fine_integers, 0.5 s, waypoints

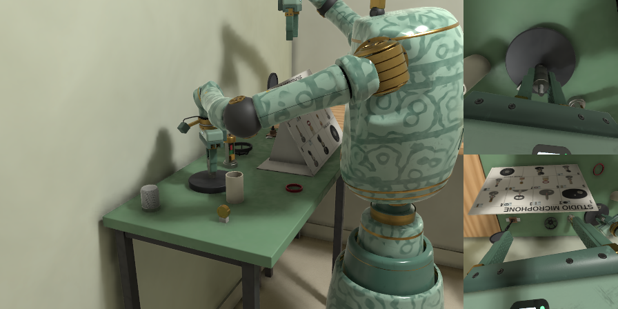R 334 -241 410, 0 0 -100, 0 100 0, 110. L 525 77 59, 1 -1 -100, 52 -85 1, 23. Base. Camera 124 1265 528, 26 -91 -33, -96 -26 -3
33431,-24066,40955,4,-31400,-15,11000,52509,7723,5883,30178,8456,126,2324,0,0,0

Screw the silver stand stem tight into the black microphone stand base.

33402,-24051,40984,5,-31407,-6,11000,52657,7878,6005,30356,-8237,389,1715,28,-17,-2
